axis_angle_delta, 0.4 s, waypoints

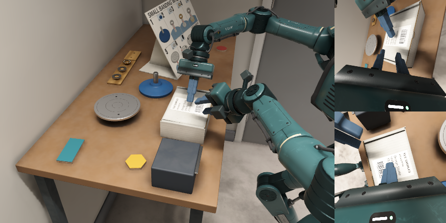R 526 6 95, 5 52 -85, 100 -8 0, 0. L 475 87 128, 66 -50 -55, -64 -1 -77, 30. Base. Camera 421 780 609, 19 -79 -59, -97 -24 1

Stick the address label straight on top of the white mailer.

right position: -3.1 0.0 -1.3; rotation: -0.47 0.88 0.04 0.1; gripper: 0.0
left position: 0.4 4.6 1.6; rotation: 0.58 0.70 0.42 0.2
base: 0.0 0.0 0.0
